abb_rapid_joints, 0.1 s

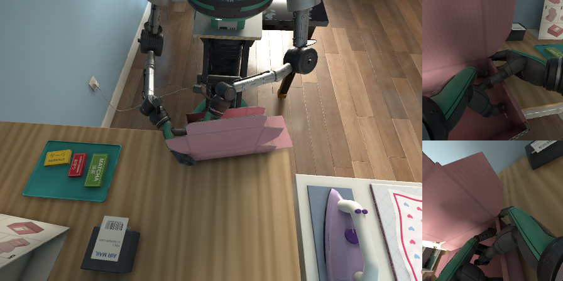R joints 11 20 -14 93 71 -43 31, 524 -72 864, 3 94 -35, 98 -10 -19, 96, tips 15 -12 123, 24 106 124, 6 107 125, -10 40 64, -21 39 59. L joints 30 18 -59 98 3 -53 89, 478 -96 827, 10 -60 -79, -99 -16 1, 83, tips 19 -9 123, 14 -108 122, 3 -107 125, -10 -38 59, -21 -38 54. Torso joints 292. Base. Camera 861 28 1551, -47 -6 -88, -10 99 -2
T_ROB_R: MoveAbsJ [10.8,20.5,-13.6,92.8,70.9,-43.5,30.6], vmax, fine, tool0;
T_ROB_R: g_MoveTo 96.0;
T_ROB_R: Set_thumb [14.7,-12.4,122.9];
T_ROB_R: Set_index [23.6,106.1,124.2];
T_ROB_R: Set_middle [6.0,106.5,125.4];
T_ROB_R: Set_ring [-9.8,39.6,64.5];
T_ROB_R: Set_little [-21.1,39.0,59.1];
T_ROB_L: MoveAbsJ [30.0,18.1,-58.6,98.2,3.4,-53.0,89.0], vmax, fine, tool0;
T_ROB_L: g_MoveTo 83.1;
T_ROB_L: Set_thumb [18.6,-9.2,123.0];
T_ROB_L: Set_index [14.1,-107.7,122.2];
T_ROB_L: Set_middle [2.9,-106.9,124.9];
T_ROB_L: Set_ring [-9.8,-37.5,58.7];
T_ROB_L: Set_little [-21.3,-37.8,54.1];
Set_torso [292.3];
Set_base [0.0,0.0,0.0];

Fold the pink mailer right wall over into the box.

T_ROB_R: MoveAbsJ [9.0,19.0,-13.6,92.1,73.5,-39.8,24.2], vmax, fine, tool0;
T_ROB_R: Set_thumb [14.7,-12.5,123.2];
T_ROB_R: Set_index [24.3,106.3,124.7];
T_ROB_R: Set_middle [6.5,105.8,125.8];
T_ROB_R: Set_ring [-9.8,39.6,70.5];
T_ROB_R: Set_little [-21.3,38.3,58.9];
T_ROB_L: MoveAbsJ [30.3,17.7,-58.7,97.8,4.3,-52.6,88.6], vmax, fine, tool0;
T_ROB_L: g_MoveTo 82.2;
T_ROB_L: Set_thumb [25.3,-8.5,122.9];
T_ROB_L: Set_index [16.4,-106.2,123.4];
T_ROB_L: Set_middle [3.9,-106.9,125.2];
T_ROB_L: Set_ring [-9.6,-37.1,58.9];
T_ROB_L: Set_little [-20.4,-37.7,54.3];
